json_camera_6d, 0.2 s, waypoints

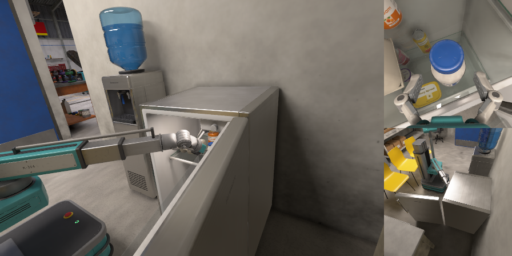R 93 125 979, 68 38 63, 60 22 -77, 70. Camera 1036, -10 -93 -34
{"arm": {"position": [0.093, 0.125, 0.979], "rotation": [0.431, -0.899, 0.075, 0.598, 0.222, -0.770], "gripper": 0.070}}

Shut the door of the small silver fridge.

{"arm": {"position": [0.056, 0.136, 0.952], "rotation": [0.417, -0.907, 0.063, 0.598, 0.222, -0.770], "gripper": 0.070}}
